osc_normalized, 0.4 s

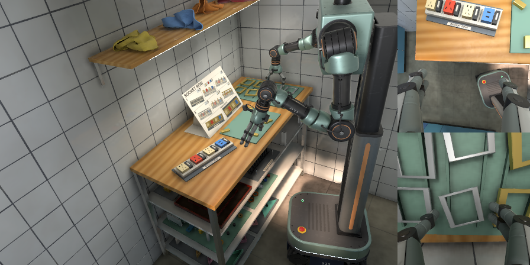R 361 -611 45, 1 0 -100, 95 -30 1, 91, tips 0 -55 146, 12 53 147, -12 53 147. L 385 248 217, 29 0 -96, -35 -93 -11, 126, tips 0 75 145, 12 -74 147, -12 -74 147. Base. Camera 183 1331 1011, 32 -76 -56, -95 -29 -15

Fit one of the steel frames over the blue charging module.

[0.000, 0.005, -0.107, 0.000, 0.000, 0.000, -0.46, 0.000, 0.000, 0.000, 0.000, 0.000, 0.000, 0.000, 0.000, 0.000, 0.000, 0.000, 0.000, 0.000, 0.000, 0.000, -1.00, 0.000, 0.000, 0.000, 0.000, 0.000, 0.000, 0.000, 0.000, 0.000, 0.000, 0.000, 0.000]
